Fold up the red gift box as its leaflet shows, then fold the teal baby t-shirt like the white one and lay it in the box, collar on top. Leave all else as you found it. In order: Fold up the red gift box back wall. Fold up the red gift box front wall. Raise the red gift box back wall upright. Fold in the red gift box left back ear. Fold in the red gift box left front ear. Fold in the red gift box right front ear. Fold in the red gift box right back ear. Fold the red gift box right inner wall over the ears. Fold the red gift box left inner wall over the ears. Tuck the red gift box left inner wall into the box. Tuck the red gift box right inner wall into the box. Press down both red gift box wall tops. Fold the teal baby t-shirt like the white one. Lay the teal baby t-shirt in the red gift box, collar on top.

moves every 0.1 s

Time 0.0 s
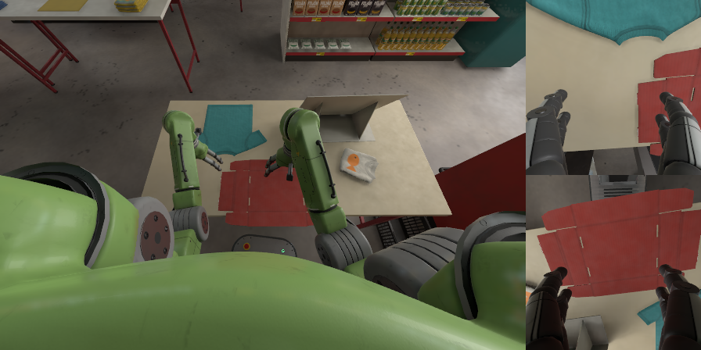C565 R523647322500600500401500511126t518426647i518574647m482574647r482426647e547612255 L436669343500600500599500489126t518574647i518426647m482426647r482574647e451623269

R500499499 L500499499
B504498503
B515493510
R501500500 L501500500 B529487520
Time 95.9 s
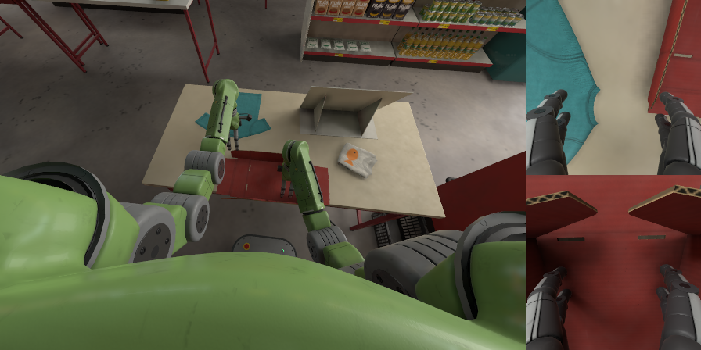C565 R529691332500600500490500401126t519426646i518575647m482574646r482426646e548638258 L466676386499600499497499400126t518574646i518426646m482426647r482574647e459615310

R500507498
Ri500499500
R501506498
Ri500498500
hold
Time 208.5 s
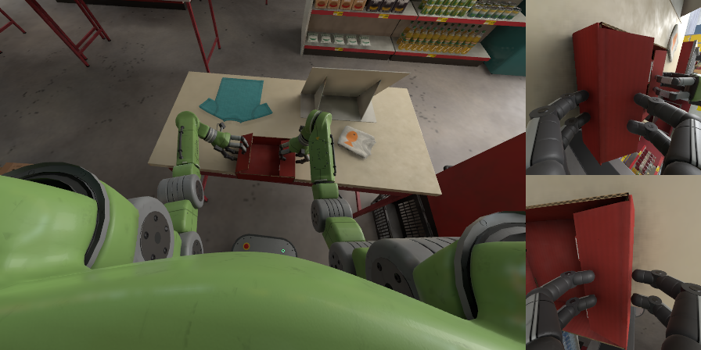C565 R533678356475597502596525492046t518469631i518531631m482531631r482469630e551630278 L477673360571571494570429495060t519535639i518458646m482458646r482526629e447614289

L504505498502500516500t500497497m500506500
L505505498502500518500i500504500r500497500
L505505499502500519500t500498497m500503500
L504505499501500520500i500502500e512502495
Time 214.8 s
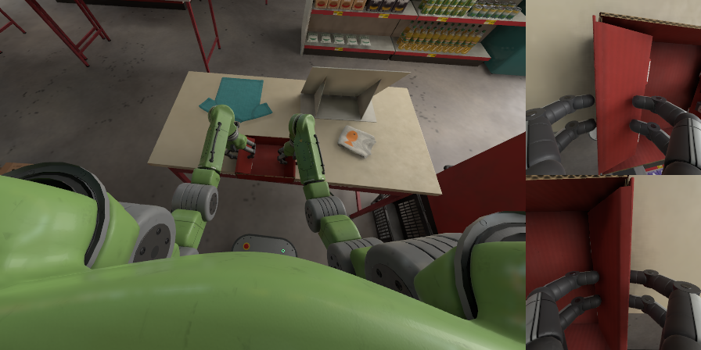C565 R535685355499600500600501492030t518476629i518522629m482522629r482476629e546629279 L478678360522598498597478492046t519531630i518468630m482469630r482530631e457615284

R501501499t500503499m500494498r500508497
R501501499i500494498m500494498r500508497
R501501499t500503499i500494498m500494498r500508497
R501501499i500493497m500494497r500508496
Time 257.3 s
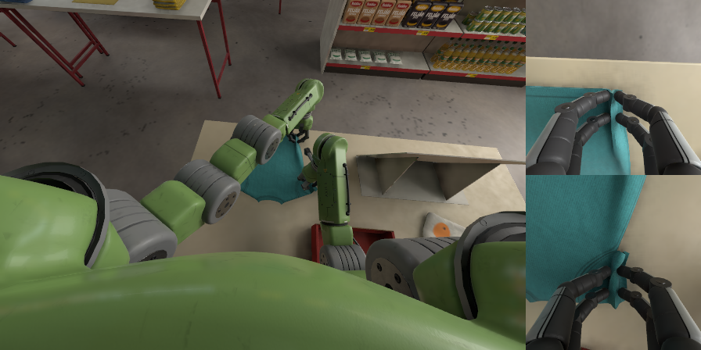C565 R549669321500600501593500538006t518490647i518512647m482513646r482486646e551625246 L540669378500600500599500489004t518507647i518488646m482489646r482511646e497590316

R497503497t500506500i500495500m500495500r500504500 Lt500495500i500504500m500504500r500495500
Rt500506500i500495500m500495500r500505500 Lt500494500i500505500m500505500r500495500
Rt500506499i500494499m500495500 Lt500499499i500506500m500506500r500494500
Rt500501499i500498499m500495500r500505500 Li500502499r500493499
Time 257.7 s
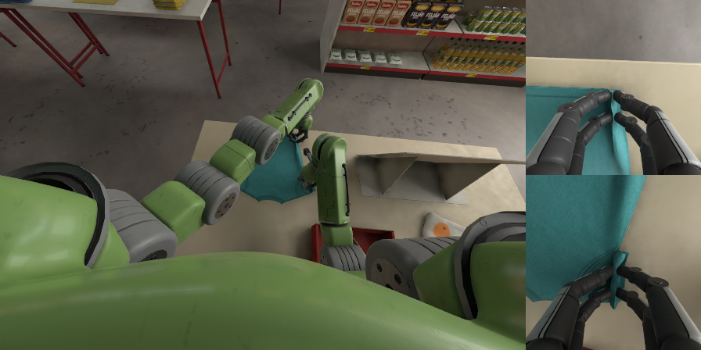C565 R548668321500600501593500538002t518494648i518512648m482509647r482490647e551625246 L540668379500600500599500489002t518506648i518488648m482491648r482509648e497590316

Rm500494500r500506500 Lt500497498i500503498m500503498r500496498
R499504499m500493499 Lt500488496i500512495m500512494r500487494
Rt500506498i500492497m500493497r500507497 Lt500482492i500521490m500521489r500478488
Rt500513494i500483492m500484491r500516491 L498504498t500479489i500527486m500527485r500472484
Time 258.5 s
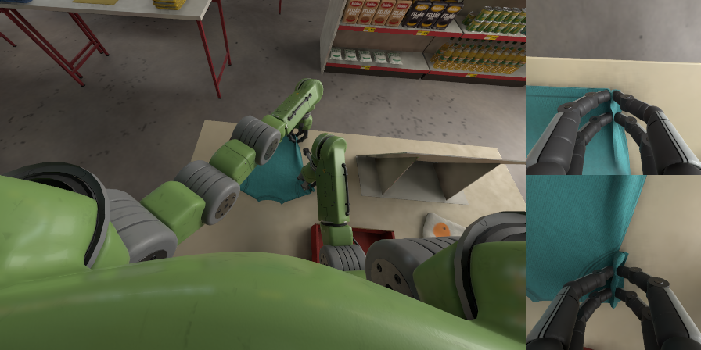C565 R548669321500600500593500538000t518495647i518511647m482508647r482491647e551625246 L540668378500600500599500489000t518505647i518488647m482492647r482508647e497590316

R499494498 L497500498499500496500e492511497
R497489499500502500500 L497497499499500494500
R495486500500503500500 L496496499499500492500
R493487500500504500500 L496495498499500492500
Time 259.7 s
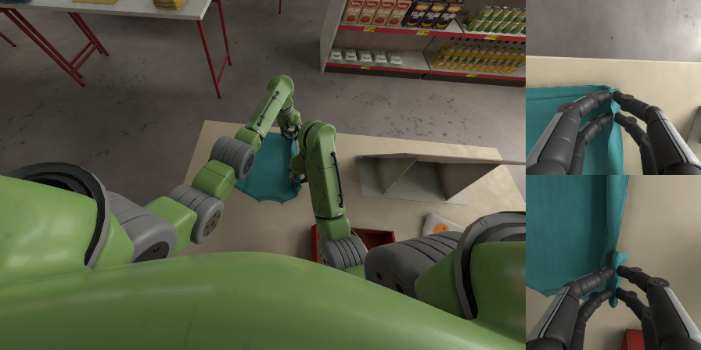C565 R535656322500600500600500505000t518495647i518511647m482508647r482491647e550619250 L535664378534594497593466490000t518505647i518489647m482492647r482508647e481602310

R476494502500518500500 L492496500498500489500
R476496502500518500500 L492497500499500489500
R476498502500518500500 L492498499499500490500
R477499502500517501500 L491498500499500490500
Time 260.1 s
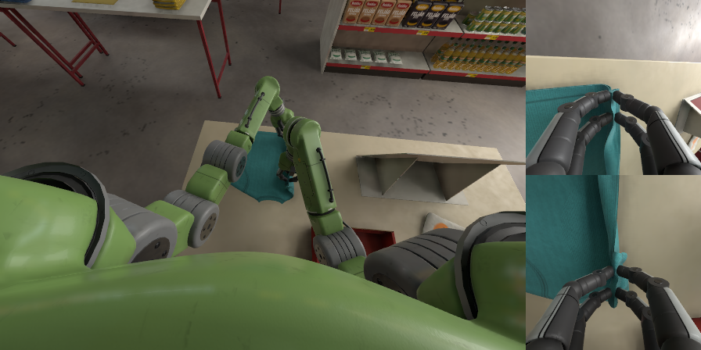C565 R525654323500600500598500479000t518495647i518511647m482508647r482491647e548620254 L533662378548588495587452491000t518505647i518489647m482492647r482508647e476605309

R478502502500517501500 L492498500499500490500
R479504501500516501500 L493500500499500490500
R480506501500515500500 L493501499499501490500
R482507501500513500500 L494502499498501490500
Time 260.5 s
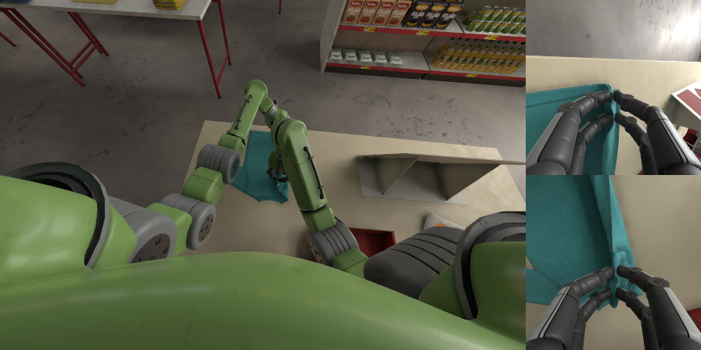C565 R516657324500600500591500459000t518495647i518511647m482508647r482491647e545621257 L530662378559580493580440491000t518505647i518489647m482492647r482509648e471607309

R484508501500511500500 L494502500498500490500
R486508500501510500500 L495502500499500490500
R489509500501509500500 L496503499499500491500
R491510500500507501500 L497503499499500491500
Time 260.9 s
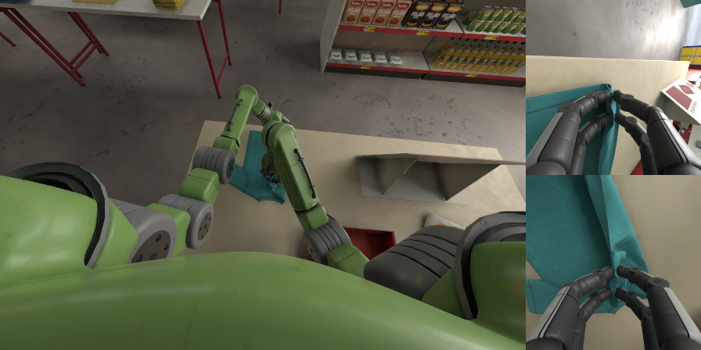C565 R511660324500600500584500446000t518495647i518511647m482508647r482491647e543625259 L529663379569571492571430492000t518505648i518489647m482492647r482509648e468609309

R494511500500505501500 L497503499499500492500
R496511500500503500500 L498504499499500492500
R497511499500502500500 L499503500500499493500
R499508499 L499503500500499494500
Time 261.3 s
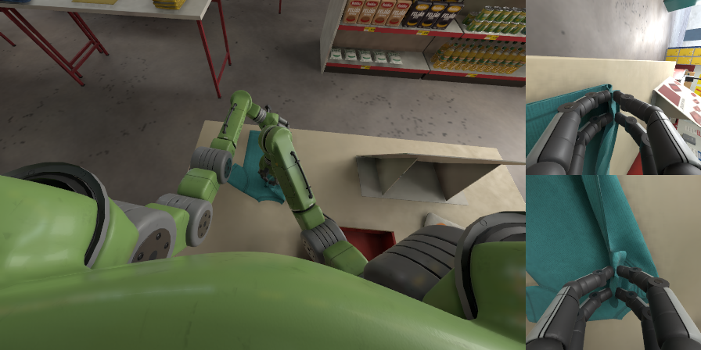C565 R510665324500600500582500443000t518495647i518511647m482508647r482491647e542629260 L528665379577564492563423493000t518505648i518489647m482492647r482509648e465611309

hold
R500500499 L500499499
hold
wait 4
L499499499
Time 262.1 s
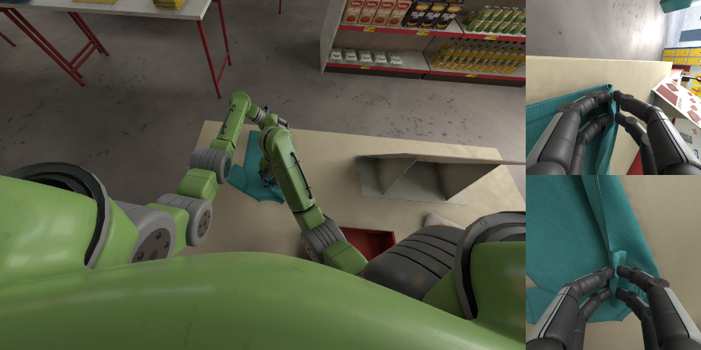C565 R509666324500600500582500443000t518495647i518511647m482508647r482491647e542630260 L528665379578562492562422493000t518505648i518489647m482492647r482509648e465611309

L497498499t500488493i500519491m500518491r500481490
L496497499t500505497i500501497m500499497r500500496
L496497499t500518499i500487500m500484500r500515499
L497497499t500520499i500483500m500481500r500518499
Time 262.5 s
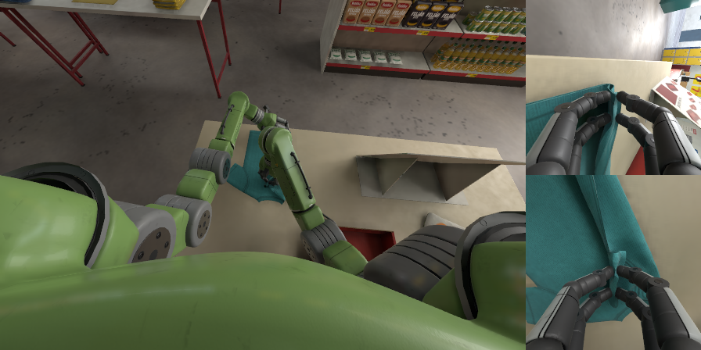C565 R509666324500600500582500443000t518495647i518511647m482508647r482491647e542630260 L527664379578562492562422493016t518516646i518485645m482485646r482515646e464611309

L497497500t500517501i500483502m500482502r500517501
L496497500t500506500i500492500m500492500r500508500
L493496500i500498500m500498500r500502500
L480494501500500502500
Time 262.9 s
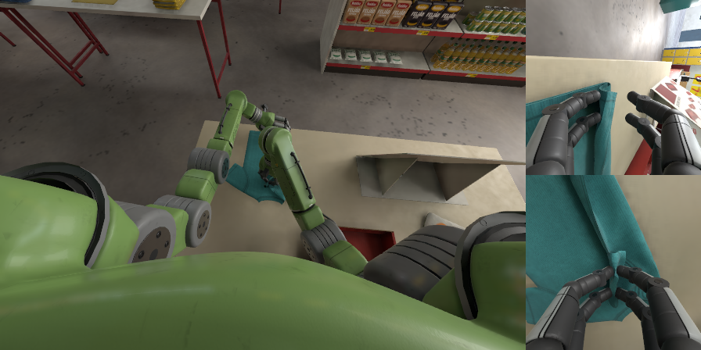C565 R509666324500600500582500443000t518495647i518511647m482508647r482491647e542630260 L524663379578562492562422493037t518527646i518473646m482474646r482527646e463611309

L466492503500500504500
L458490503501501506500
L457489502501501508500
L458488500502501512500
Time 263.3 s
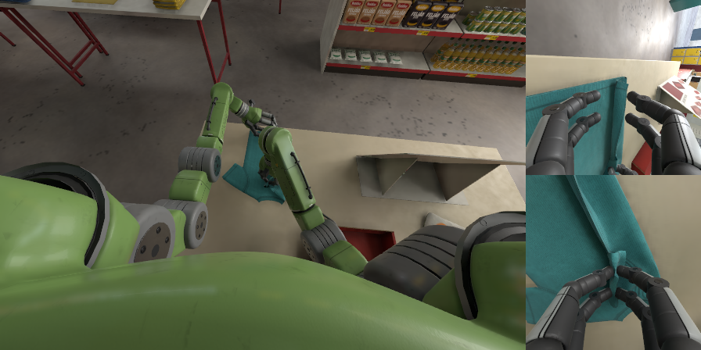C565 R510666324500600500582500443000t518495647i518511647m482508647r482491647e543630260 L507659381572569492569428492037t518526646i518474646m482474646r482526646e458609309

L458488498502501515500
L459486496503502516500
L459486495502502516500
L459486493502502517500e495494494
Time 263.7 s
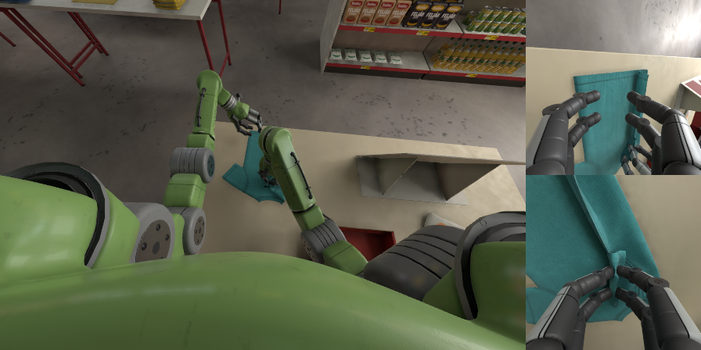C565 R509666325500600500582500443000t518495647i518511647m482508647r482491647e543630260 L489655379555583494583445488037t518526646i518474646m482474646r482526646e455605306

L459486491502502517500
L460486488503502516500
L463486488502502515500
L477491491501501510500
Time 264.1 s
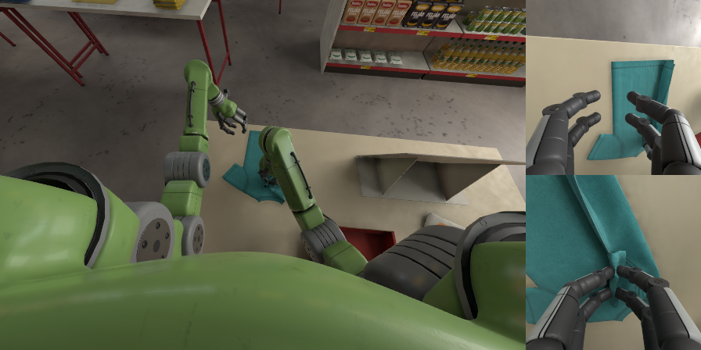C565 R510665325500600500582500443000t518495647i518511647m482508647r482491647e543630260 L473649376536593496592464485037t518526646i518474646m482474646r482526646e453603302

L492496496
hold
L501499500500500501500
hold
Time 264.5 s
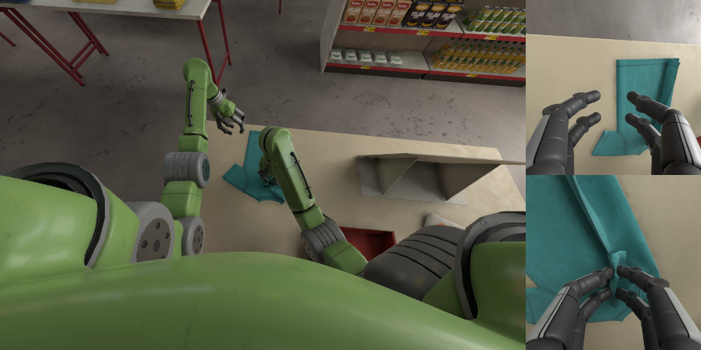C565 R510665325500600500582500443000t518495647i518511647m482508647r482491647e543630260 L472649375534594496593466485037t518526646i518474646m482474646r482526646e453603301

hold
hold
hold
L501500499
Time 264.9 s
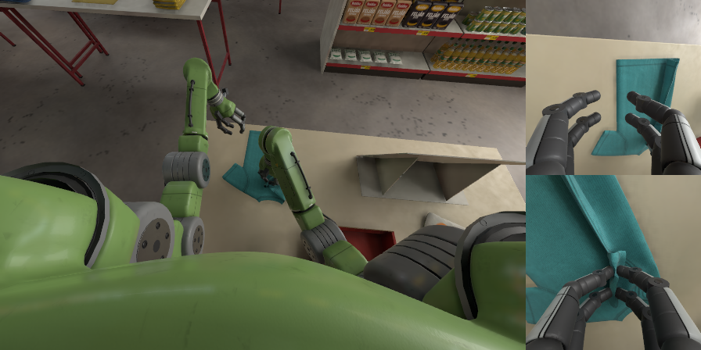C565 R510665325500600500582500443000t518495647i518511647m482508647r482491647e543630260 L472649375534594496593466485037t518526646i518474646m482474646r482526646e453603301

hold
hold
hold
L501499498
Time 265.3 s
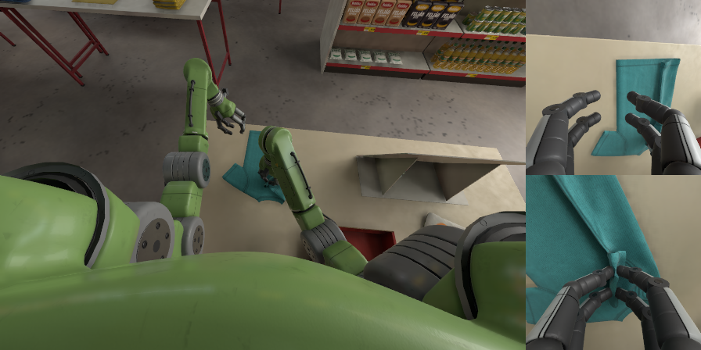C565 R510665325500600500582500443000t518495647i518511647m482508647r482491647e543630260 L473649375534594496593466485037t518526646i518474646m482474646r482526646e453603301

hold
R500500499t501516491i500475487m500477487r500523487
R499501500t501505495i500487493m500489493r500511493
R498501501t501489499i500504499m500507499r500494499
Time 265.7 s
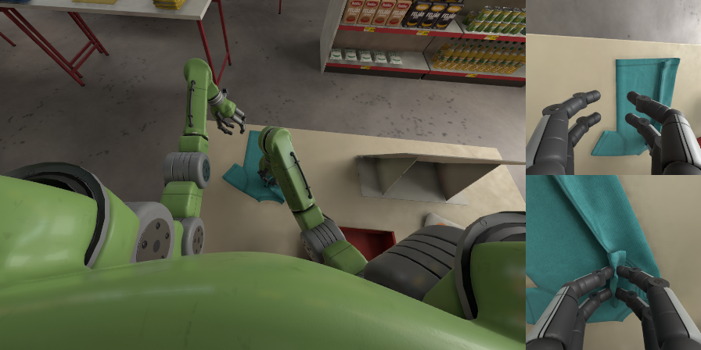C565 R509666325500600500582500443001t518493646i518510646m482508646r482491646e542630260 L473649375534594496593466485037t518526646i518474646m482474646r482526646e453603301

R497501501t501482500i500513500m500516500r500486500
R496501502t500482501i500516501m500518501r500484501e498497503
R494500503t500490501i500511501m500513501r500488501e497495504
R492499505m500505500r500495500e496495506 Le500500501
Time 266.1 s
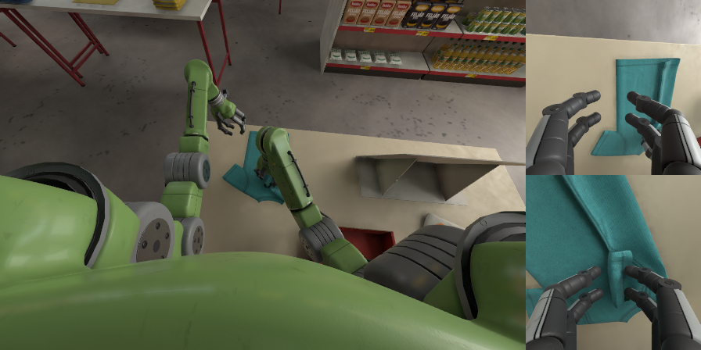C565 R507667326500600500582500443033t519475647i518524647m482525646r482476646e542630262 L473651375534594496593466485037t518526646i518474646m482474646r482526646e453603301

R491500505r500499500e495497507 Le500503501
R491500506t500501500m500499500
R491500506
R491499506
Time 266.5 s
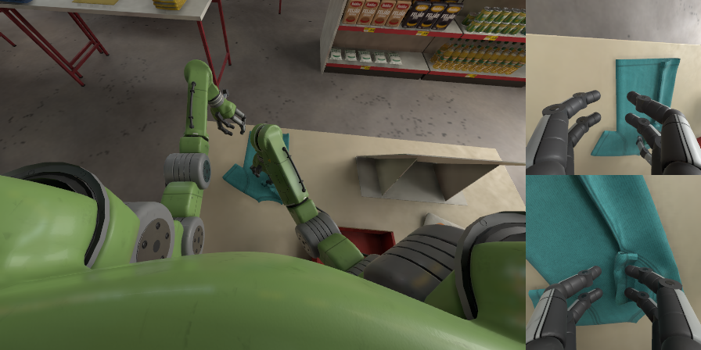C565 R503667329500600499582500443033t519476647i518524647m482524646r482475646e539629265 L473650375534594496593466485037t518526646i518474646m482474646r482526646e453604301

R491499505
R491499505
R492499506
R492499506
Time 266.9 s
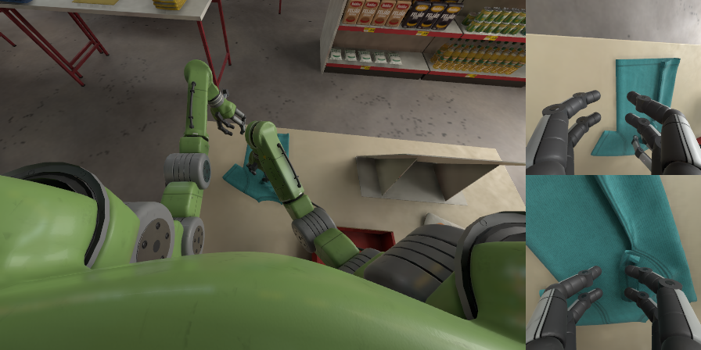C565 R499667332500600500582500443032t519476647i518524647m482524646r482475646e537628268 L473650375534594496593466485037t518526646i518474646m482474646r482526646e453604301

R491500506
R491500505
R491500505
R492493506501498500500
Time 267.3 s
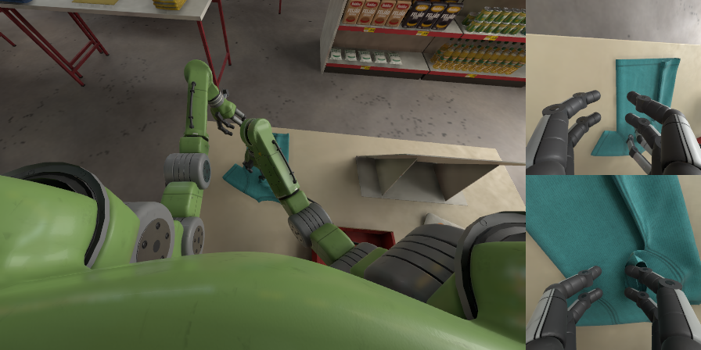C565 R495668334500600499582500443032t519476647i518524647m482524646r482475646e534627271 L473650375534594496593466485037t518526646i518474646m482474646r482526646e453604301

R494479508501494500500
R499468511500489500500
R507466514500486500500
R517470515500486500500
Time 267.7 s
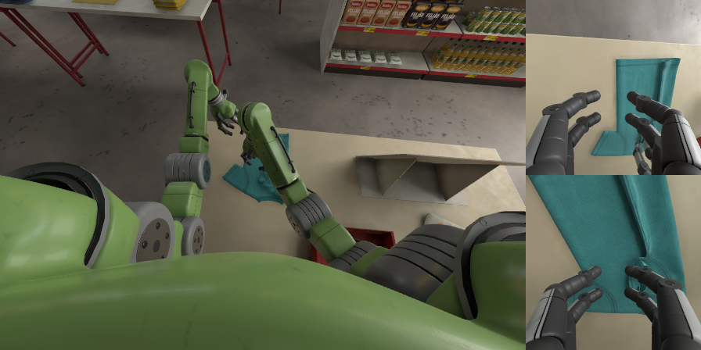C565 R496656339500600500590500457032t519476647i518524647m482524646r482475646e532620276 L473650375534594496593466485037t518526646i518474646m482474646r482526646e453604301

R527475514500487500500
R533481512500488500500
R537487510500489500500
R538491508500491500500
